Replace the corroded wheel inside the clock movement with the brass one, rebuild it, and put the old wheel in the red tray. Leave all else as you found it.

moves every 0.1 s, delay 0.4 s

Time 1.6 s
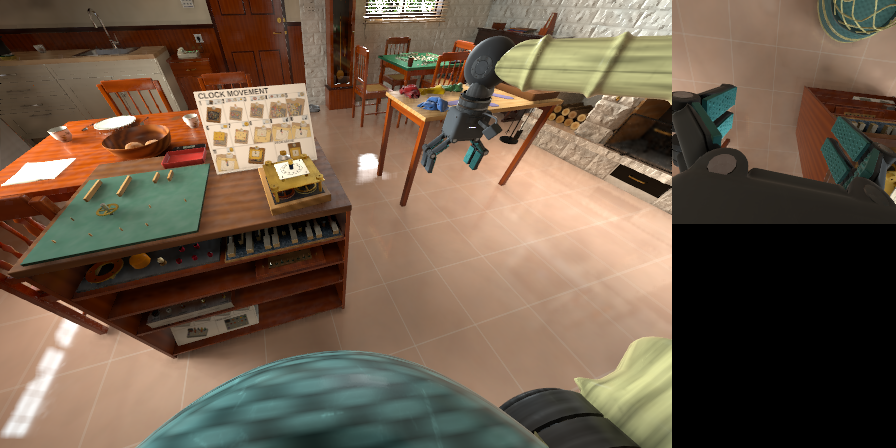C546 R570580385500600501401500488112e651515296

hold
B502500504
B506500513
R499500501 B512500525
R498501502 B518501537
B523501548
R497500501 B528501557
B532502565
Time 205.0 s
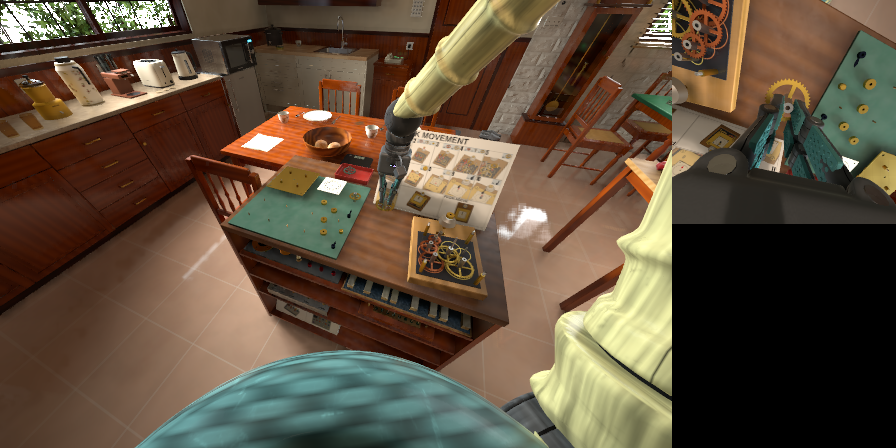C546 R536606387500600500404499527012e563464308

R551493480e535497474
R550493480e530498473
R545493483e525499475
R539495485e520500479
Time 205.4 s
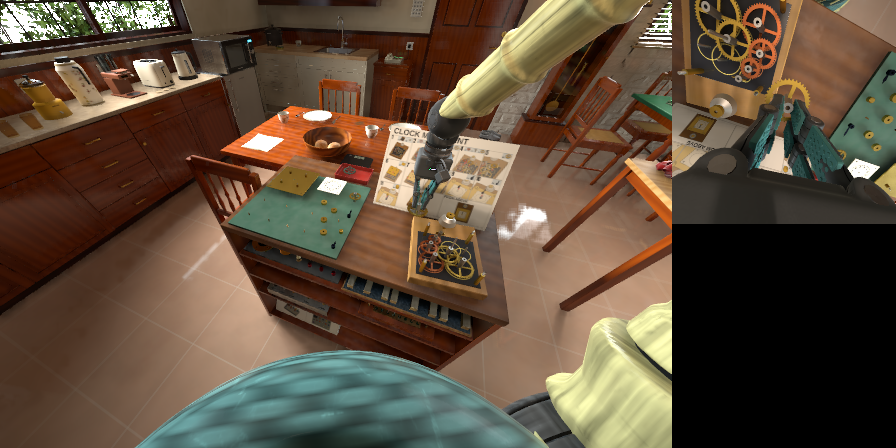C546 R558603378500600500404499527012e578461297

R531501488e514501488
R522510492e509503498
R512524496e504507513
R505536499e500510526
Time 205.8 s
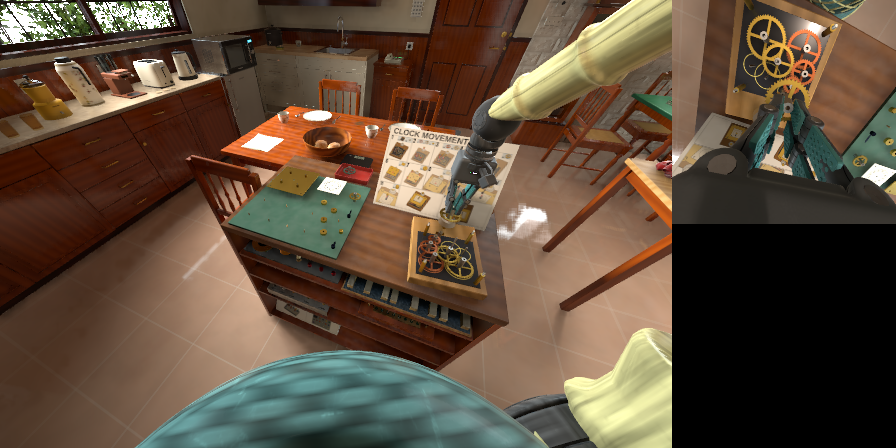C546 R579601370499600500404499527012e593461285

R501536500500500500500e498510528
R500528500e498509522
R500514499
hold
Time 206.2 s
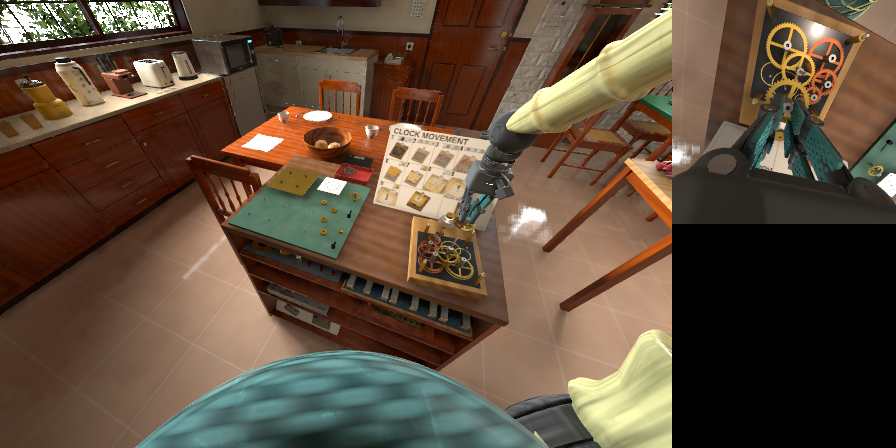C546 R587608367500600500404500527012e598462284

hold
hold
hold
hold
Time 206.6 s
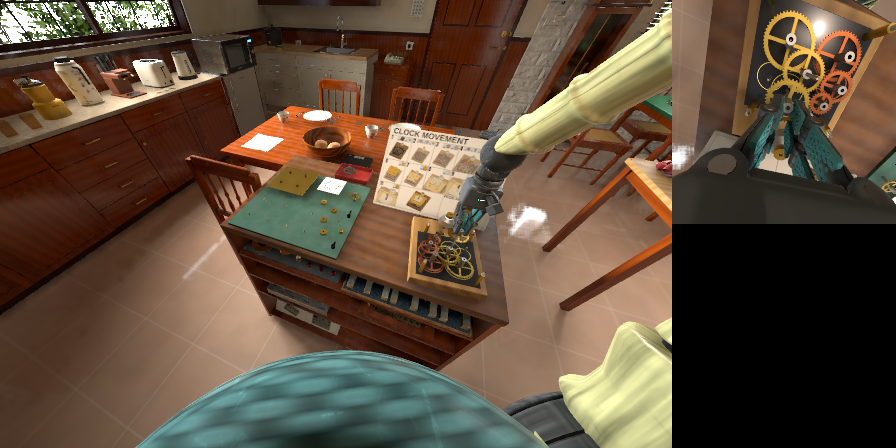C546 R588618367500600500404500527012e597466293

R499500499
R499501499
R499502499
R499504500
R500505500
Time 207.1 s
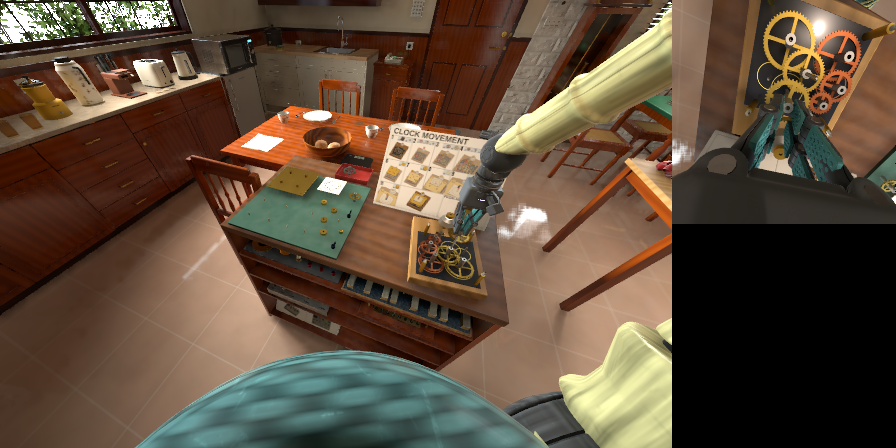C546 R588618367500600500404500527012e597466293

R500505500
R499505499
R499505499
R500504500
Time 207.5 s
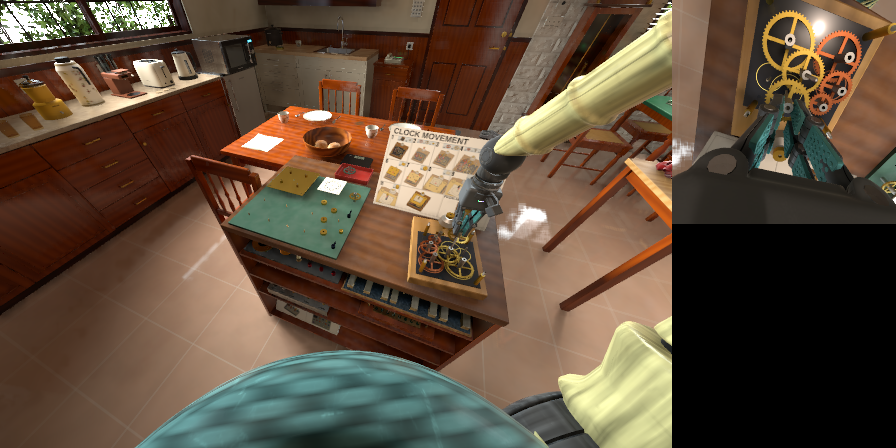C546 R587619367500600500404500527012e597466294

R500504500
R500505500
R499505500
R499505500
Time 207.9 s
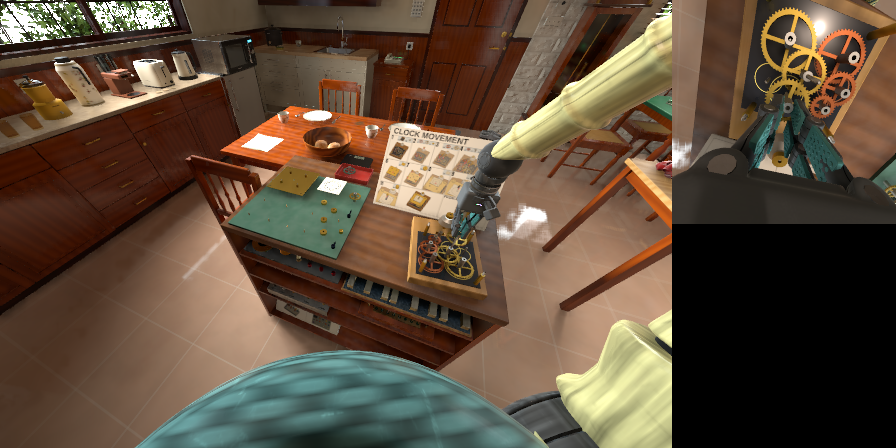C546 R587622366500600500404500527012e597467296

R500505500
R500504500
R500504500
R500505500
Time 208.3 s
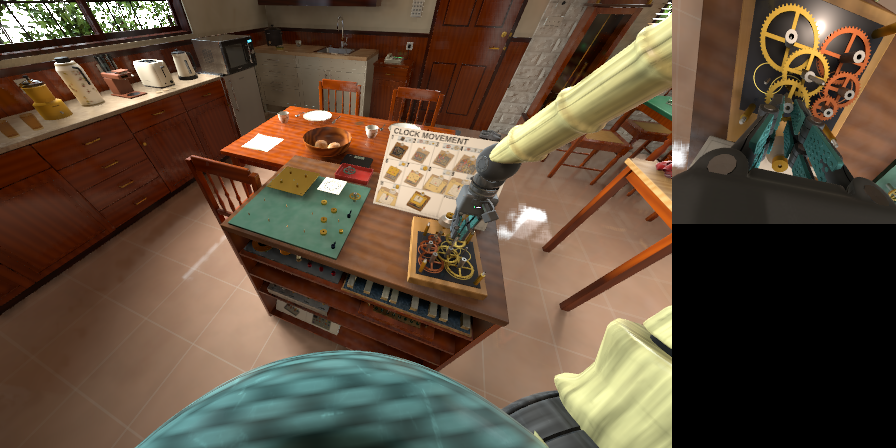C546 R587624367500600500404500527012e596468298

R500505500
R500505500
R500505500
R500504500
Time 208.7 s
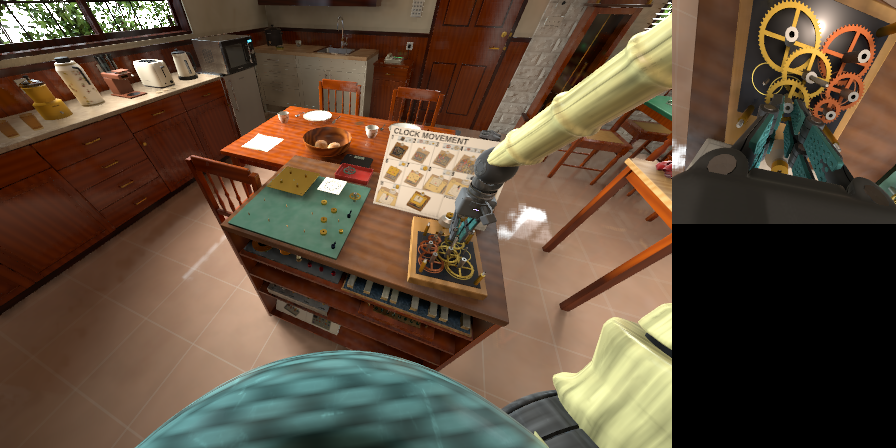C546 R587626367500600500404500527012e596469300

R499503500
R500500500
hold
hold
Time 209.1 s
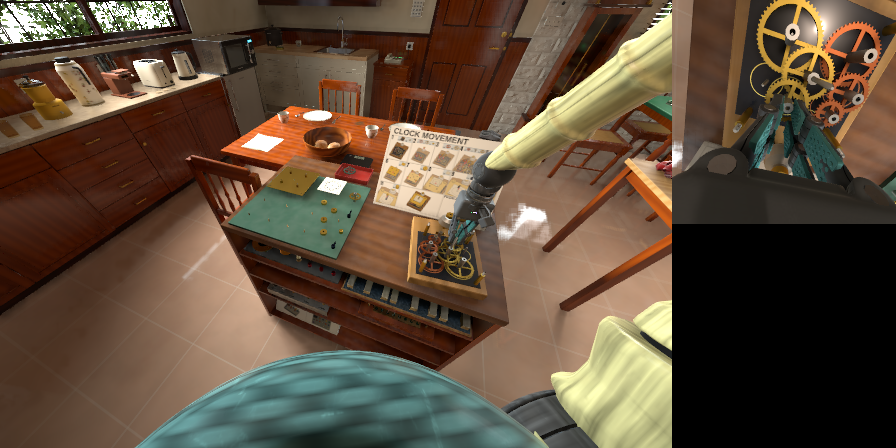C546 R587629367500600500404500527012e596470302

hold
hold
hold
R500500500500500500514
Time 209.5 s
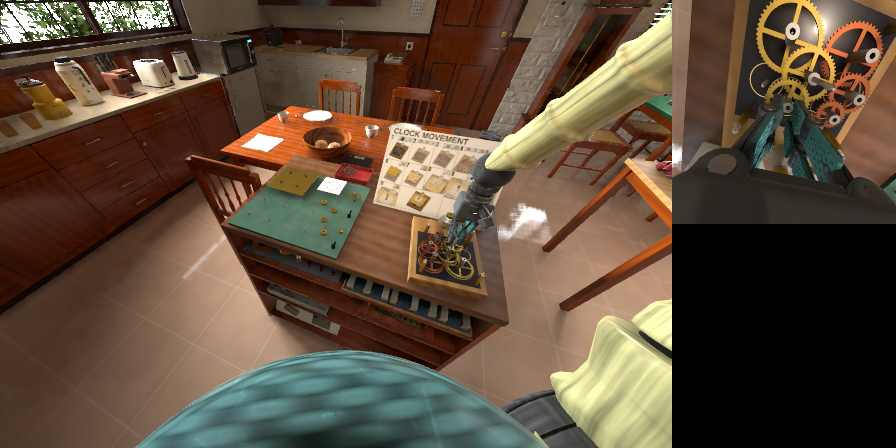C546 R588629367500600500404500527012e596470302

hold
hold
hold
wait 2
R499497500
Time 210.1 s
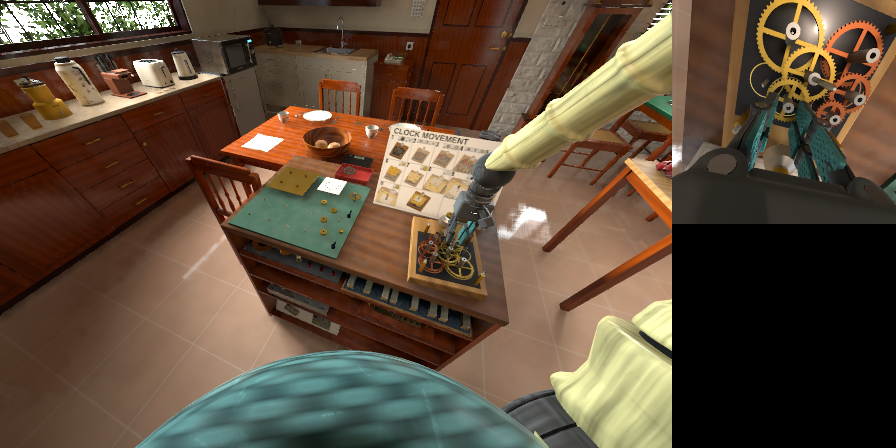C546 R588629367500600500404500527026e596471303

R499488500
R499477500
R497467501
R492463506
R482475516
R471491526e485502516
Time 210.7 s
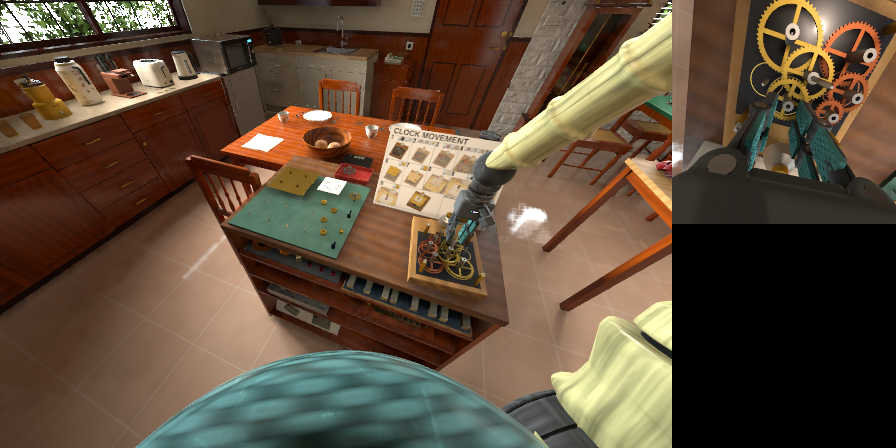C546 R587627367500600500404500527026e596469300

R464501534e481507528
R460504537e477509533
R458504537e475511533
R457504537e474512532
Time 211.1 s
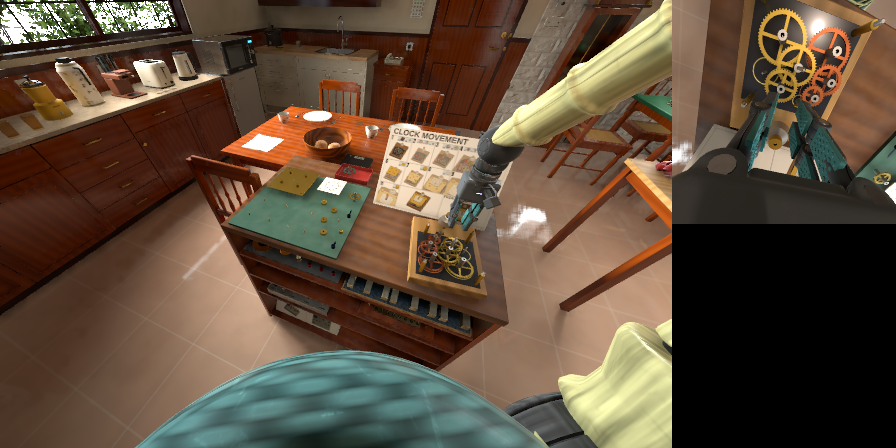C545 R583614370500600500404500527026e594465294

R458505537e475512530
R458504537e474513530
R458504537e474515529
R458504538e474517528
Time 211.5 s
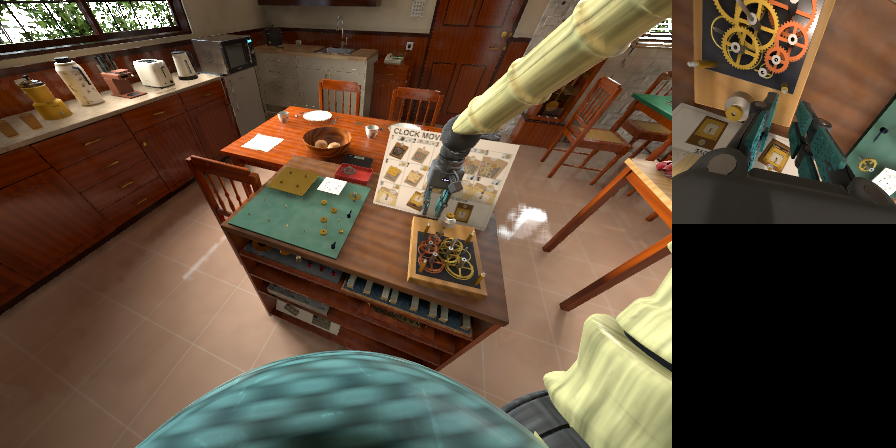C546 R567614385500600499404500527026e583468307

R458505538e473518527
R459505537e473519527
R459504537501500500500e473520526
R459504537
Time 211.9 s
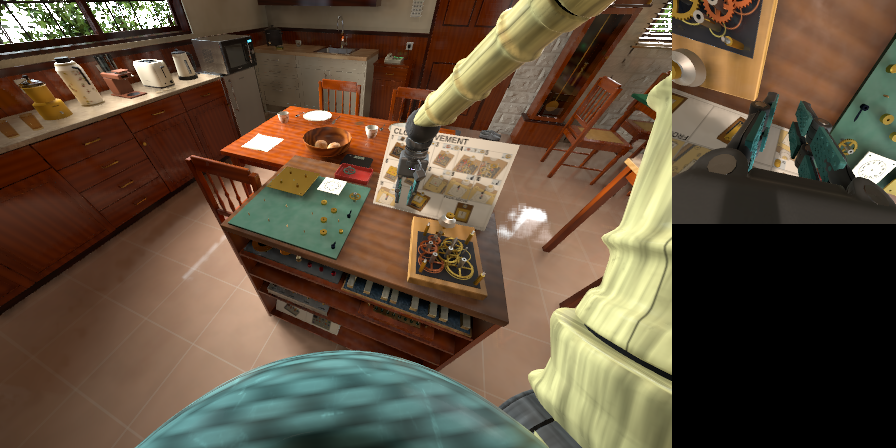C546 R548616401500600499404500527026e571474320

R463504534
R468505529
R475508522
R483513516
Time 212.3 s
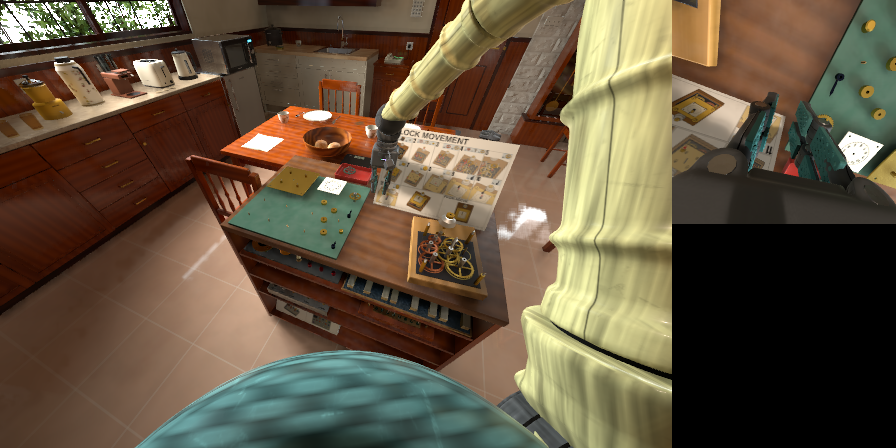C546 R530618417500600499404501527026e559482331

R491519509
R496521503
R499514501
hold
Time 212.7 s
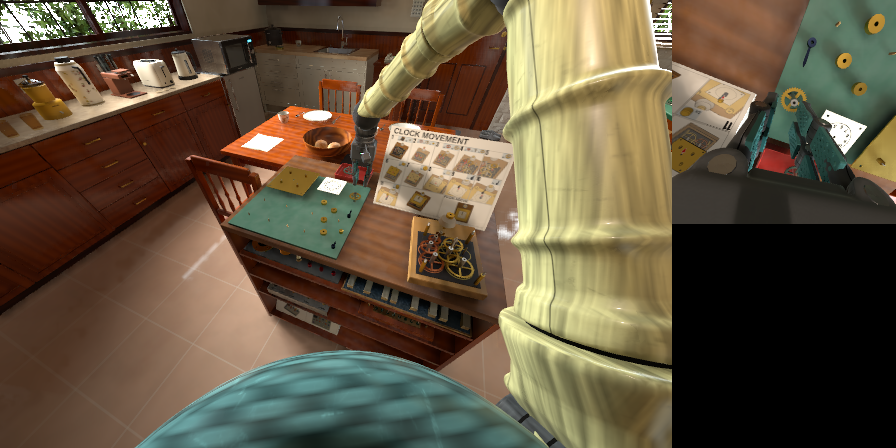C546 R516620430500600499404500527026e548491340

hold
R500499499
hold
hold
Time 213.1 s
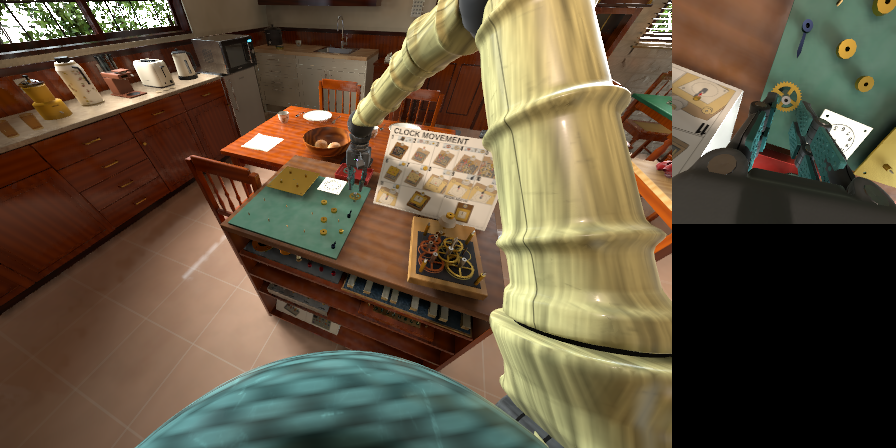C546 R513628432500600500404500527026e546496344

R500510500
R501520500
R501520500
R501512500
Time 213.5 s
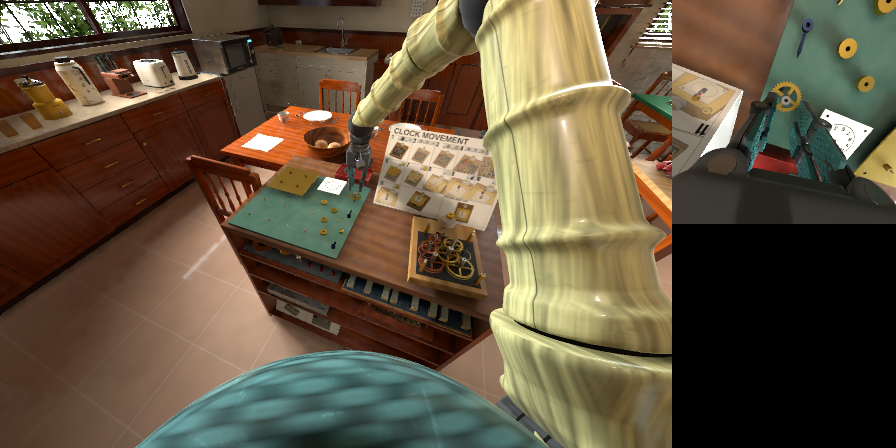C546 R513628432500600500404500527026e546496344

R500504499
hold
R500500500500500500482
R500500500
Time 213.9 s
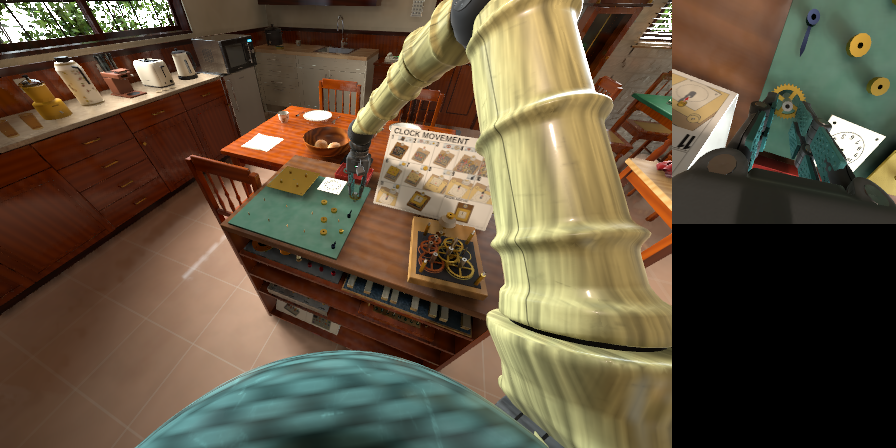C546 R513635432500600500404500527026e545499346

hold
hold
hold
hold
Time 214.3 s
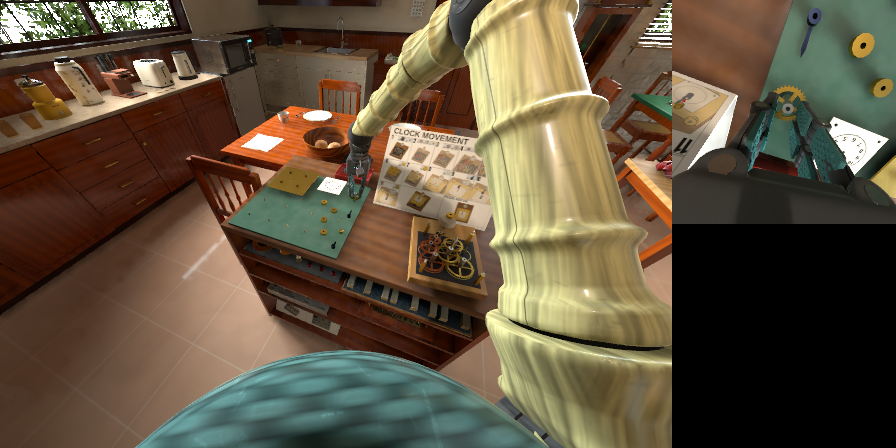C546 R514636432500600500404500527020e545500347

R500496500
R500493500
R500489500
R500486499e505493495
R503478496500503500500e506487490
R508472492500506500500e506480485
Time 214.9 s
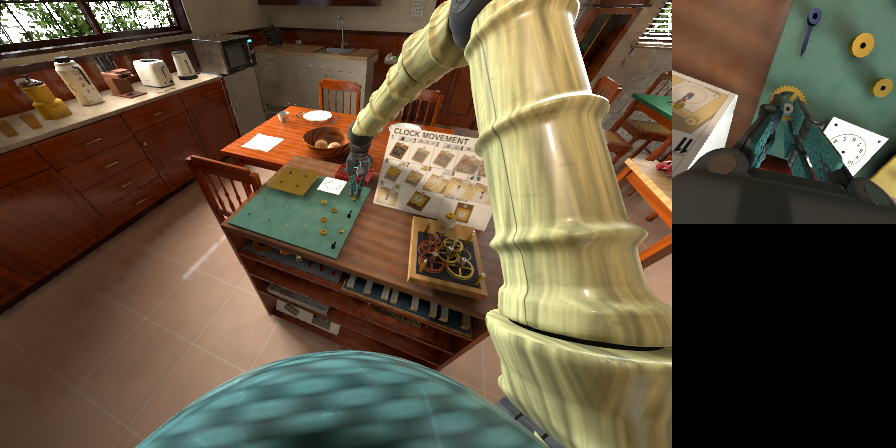C546 R513635432500600500404500527012e545500347

R518473482500510500500
R529479473500513500500
R536483467499515500500
R538483465499516500500
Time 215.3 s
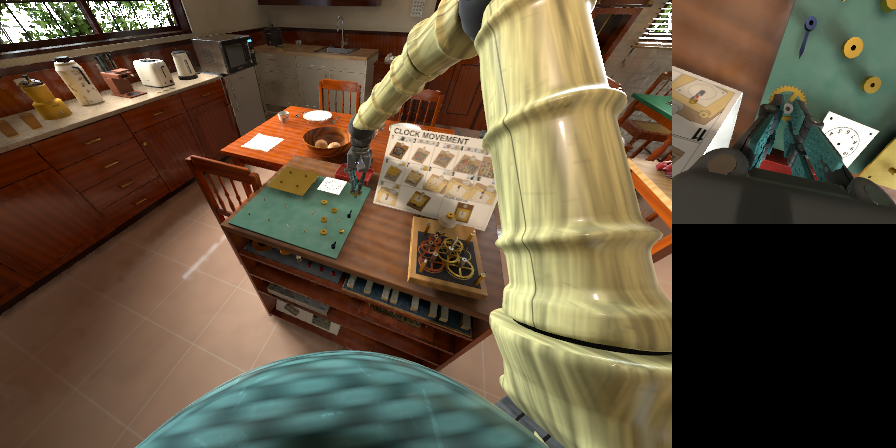C546 R514629432500600500404500529012e547496344

R538483464499516499500
R538484464499515499500
R538484465499515500500e515477470
R538485465499516500500e515478469
